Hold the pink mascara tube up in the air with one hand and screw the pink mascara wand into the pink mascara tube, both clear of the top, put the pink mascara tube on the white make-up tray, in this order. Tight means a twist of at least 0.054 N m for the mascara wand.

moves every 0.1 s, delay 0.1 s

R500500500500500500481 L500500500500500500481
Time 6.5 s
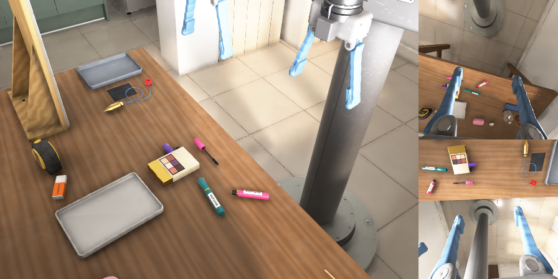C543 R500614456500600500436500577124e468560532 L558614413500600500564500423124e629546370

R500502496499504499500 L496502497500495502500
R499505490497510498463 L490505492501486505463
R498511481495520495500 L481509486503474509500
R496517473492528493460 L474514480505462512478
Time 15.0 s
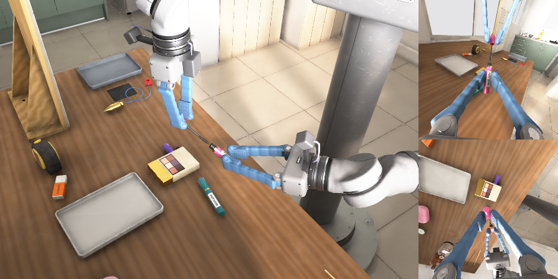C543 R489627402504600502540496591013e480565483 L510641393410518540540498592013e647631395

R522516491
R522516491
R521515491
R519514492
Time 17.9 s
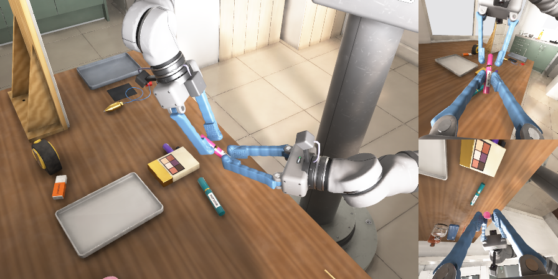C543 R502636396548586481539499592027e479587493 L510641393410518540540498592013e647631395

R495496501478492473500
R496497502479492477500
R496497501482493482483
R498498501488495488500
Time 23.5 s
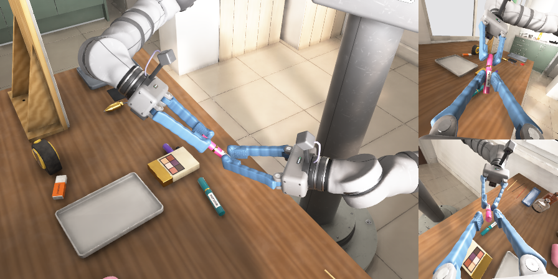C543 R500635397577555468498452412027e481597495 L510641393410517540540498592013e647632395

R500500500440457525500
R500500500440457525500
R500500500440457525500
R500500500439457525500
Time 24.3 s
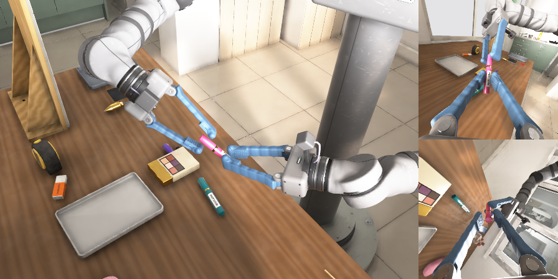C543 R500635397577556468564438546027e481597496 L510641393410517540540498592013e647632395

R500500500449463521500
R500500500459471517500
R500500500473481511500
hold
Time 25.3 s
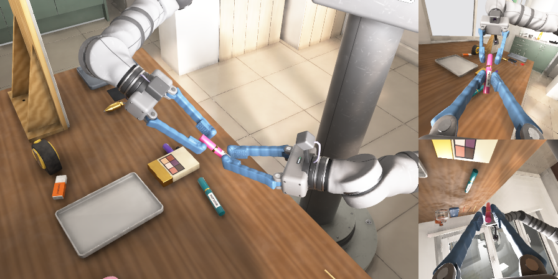C543 R500635397576556467546489588027e481597496 L510641393410517540540498592013e647632395

hold
hold
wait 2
R500500500502501499500
R500500500511507495500
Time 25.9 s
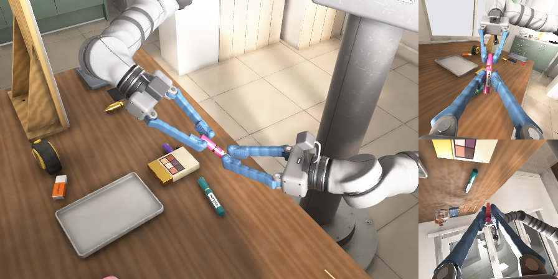C543 R500635397576556467546488588013e481597496 L510641393410517540540498592013e647632395

R501500500523516490500
R501500500538526484500
R501500500549534480500
R500500500556540477500
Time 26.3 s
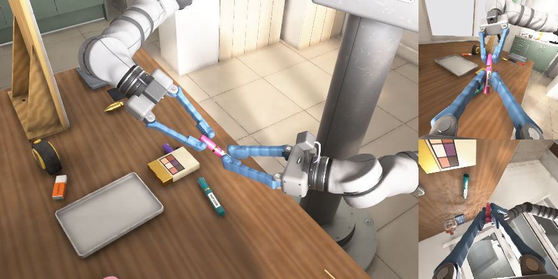C543 R500635397577556468560455566013e481596496 L510641393410517540540498592013e647632395

R500500500559542475500
R500500500560544475500e502505500
R500500500560544474500
R500500500561544474500
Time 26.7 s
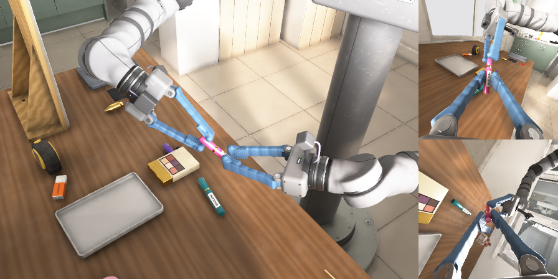C543 R500635397577556468557418495013e481597496 L510641393410518540540498592013e647632395

R500500500561544474500
R500500500561544474500
R500500500561544475500
R500500500561544475500
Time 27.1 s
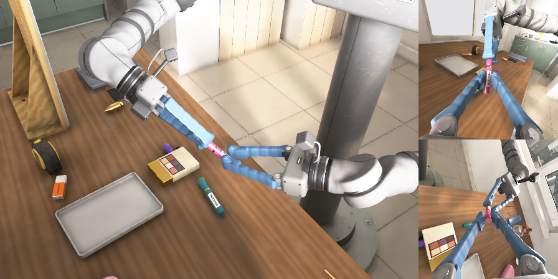C543 R501635397577555468515435425013e481598496 L510641393410518540540498592013e647632395

R500500500561544475500
R500500500561544474500
R500500500561544474500
R500500500561544474500
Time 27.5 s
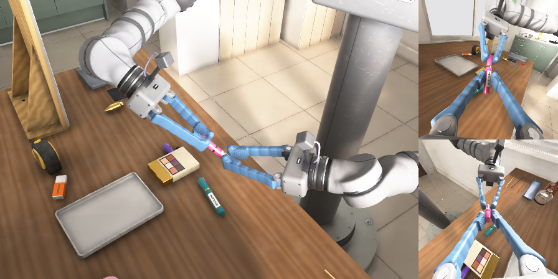C543 R500635397577555467463497407013e481598496 L510641393410518540540498591013e647632395

R500501500561544475500e502505500
R500501500561544475500
R500501500560544475500
R500500500555540476500
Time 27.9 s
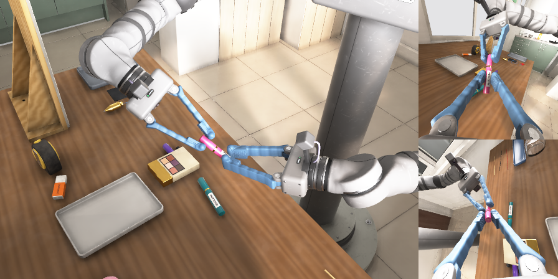C543 R500635397576556467435560453013e482599496 L510641393410518540540498591013e647632395

R501500500549536479500
R501500500540529483500
R501500500533523486500
R500500500525518489500
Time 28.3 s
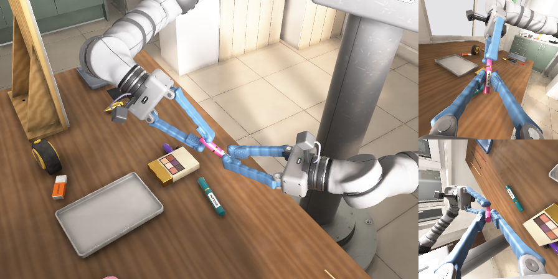C543 R501635397576556468444582510014e482600495 L510641393410517540541498591013e647632395

R500500500520514491500
R500500500513510495500
R500500500507505497500
hold
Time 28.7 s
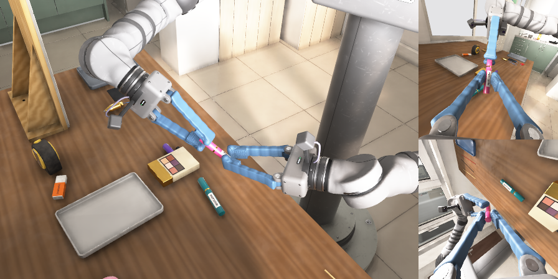C543 R501635397576556468452582530014e482600495 L510641393410517540540498591013e647632395

hold
hold
R500500500500500500514
hold
hold
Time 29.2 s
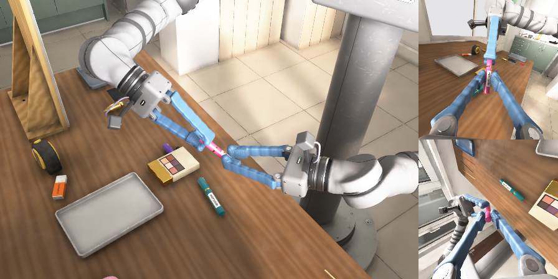C543 R500635397576556468453582531014e482600495 L510641393410517540540498591013e647632395

hold
R499498501500501500518
R494491506 L503503499
R488482513 L504505497
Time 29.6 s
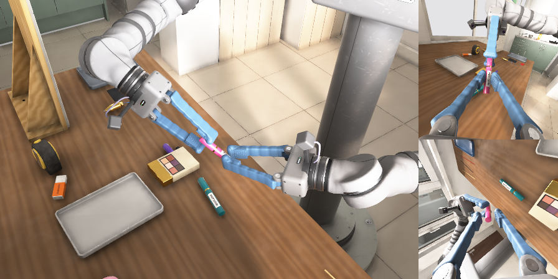C543 R500635397576556468453582531046e482599496 L510641393410517540540498592013e647632395

R486471523500500500500 L494504492500498498500
R488462531 L479502489500495496500
R495458536 L463501487499490490500
R501457539 L452501487498484485500
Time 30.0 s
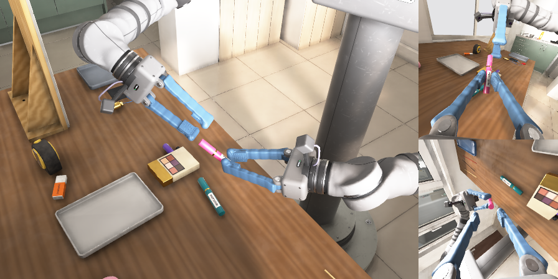C543 R497626404576556467453582531046e477596504 L507642391409519538538497592013e643630394

R505461537 L447502486498479481500e460474485
R507467532 L445502486498477480500
R507474525 L444503487498475480500
R506481518 L444505487497475480500
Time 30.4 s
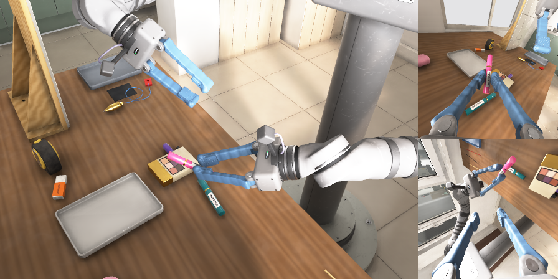C543 R498614415576556467452582531046e474594515 L491643387410538520518493598013e630622390

R505489511 L444507487497474480500
R503494506 L445510487497474480500
L447515488497474479500e419458529
L450520489497476480500e416448536
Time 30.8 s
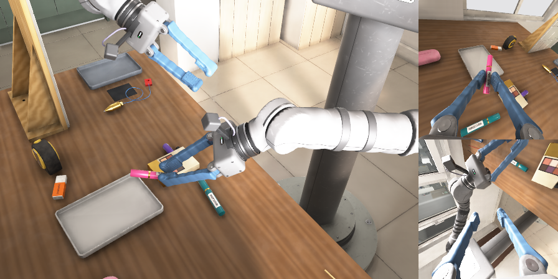C543 R499611418576556467453582531046e474593517 L473646383418557496491494599013e607613396

L457525491497481484500e424448540
L465527492497486489500e435455545
L477526494e453468540
L487523495e469480532
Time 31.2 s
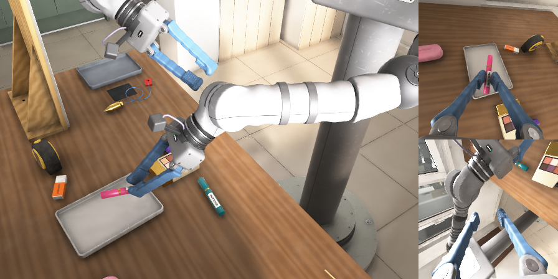C543 R499611419576556468453582531046e474593517 L460654381430569480472499596013e585598409

L494517497
L498511498
hold
hold
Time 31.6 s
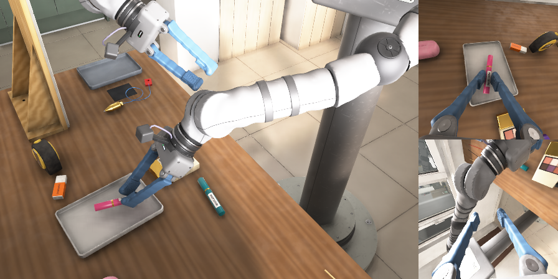C543 R499611418576556467453582531046e474593517 L457659380432570478469500595013e581596414

hold
hold
L500503500
L500506500
L500509500
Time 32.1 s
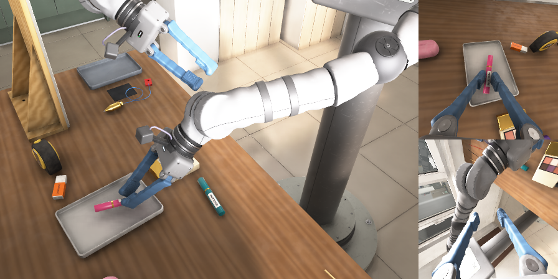C543 R499611419576556467453582531046e474593517 L457660380432570478469501595013e581596415

L500509500501500500500
L500508500
L500506500
hold
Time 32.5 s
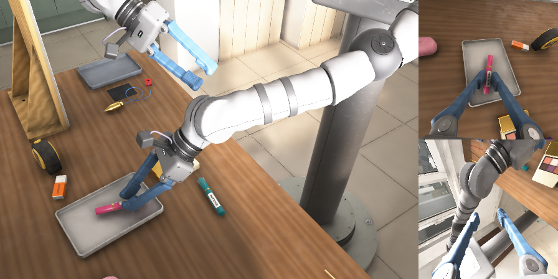C543 R499611419576556467453582531046e474593517 L457663380432570478469500595013e579596418

L499502500500500500513
L499501500
hold
hold
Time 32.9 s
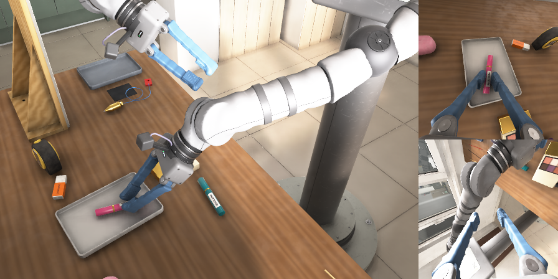C543 R499611419576556467453582531046e474593517 L457663380432570478470500595018e578595419

hold
hold
hold
hold
